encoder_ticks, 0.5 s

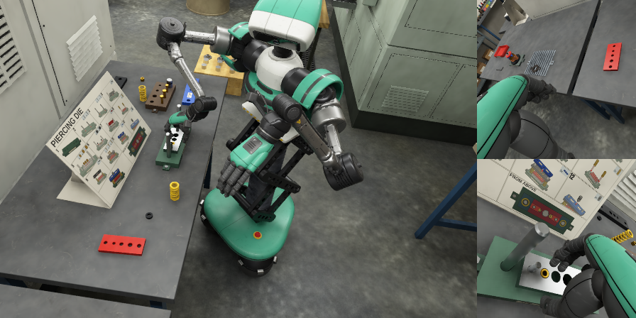R joints 110 28 -114 119 -106 102 -30, 412 -116 935, 0 -1 -100, 49 -87 1, 43, tips 15 19 124, 24 76 125, 6 78 127, -10 40 66, -22 39 59. L joints 71 59 -23 104 65 -105 25, 501 339 1188, 0 0 -100, -100 0 0, 96, tips 15 12 123, 21 -106 124, 4 -106 125, -13 -107 122, -28 -104 102. Torso joints 270. Base. Camera 930 758 1849, -50 -50 -70, -78 62 11
3297,2371,753,3402,840,3209,1702,43,15,19,124,24,76,125,6,78,127,-10,40,66,-22,39,59,2851,2714,1791,3236,2788,857,2333,96,15,12,123,21,-106,124,4,-106,125,-13,-107,122,-28,-104,102,270,0,0,2048

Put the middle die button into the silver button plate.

3444,2608,670,3520,818,3175,1557,41,15,19,124,24,75,125,6,75,126,-10,40,66,-21,40,58,2851,2715,1792,3236,2788,857,2333,96,15,12,123,21,-106,124,4,-106,125,-13,-107,122,-28,-104,102,269,0,0,2048
